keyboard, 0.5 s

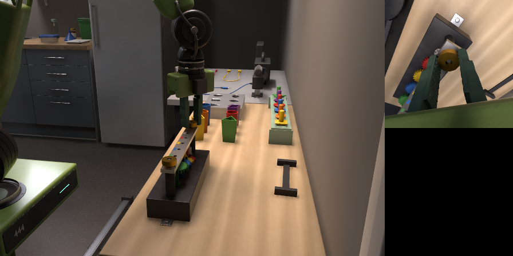R -4 308 886, 0 100 0, 80 0 60, 27. Base. Camera 426, 0 33 94, 100 0 0

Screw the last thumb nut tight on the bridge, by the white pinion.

> e43 x27
